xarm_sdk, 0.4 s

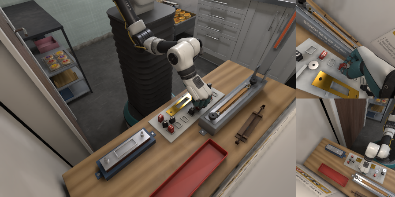R 588 -189 37, 0 0 -100, 100 4 0, 3, tips 15 34 124, 16 60 125, 6 44 72, -10 40 64, -21 39 58. Base. Camera 820 -591 551, -56 38 -73, 63 78 -8
arm.set_servo_cartesian([588.2, -189.4, 36.5, -179.7, -0.2, 92.2])
arm.set_gripper_position(26)
arm.move_thumb(15.4, 33.9, 124.0)
arm.move_index(15.8, 60.1, 124.9)
arm.move_middle(6.2, 43.5, 72.4)
arm.move_ring(-10.1, 39.9, 64.2)
arm.move_little(-21.3, 39.1, 57.6)
base.move(0.0, 0.0, 0.0)

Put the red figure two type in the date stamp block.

arm.set_servo_cartesian([588.0, -195.9, 91.7, -180.3, -0.2, 92.2])
arm.set_gripper_position(0)
arm.move_thumb(16.3, 47.4, 119.8)
arm.move_index(17.5, 47.8, 120.8)
arm.move_middle(6.2, 43.5, 68.6)
arm.move_ring(-10.0, 39.8, 60.0)
arm.move_little(-20.3, 40.1, 54.8)
base.move(0.0, 0.1, 0.0)
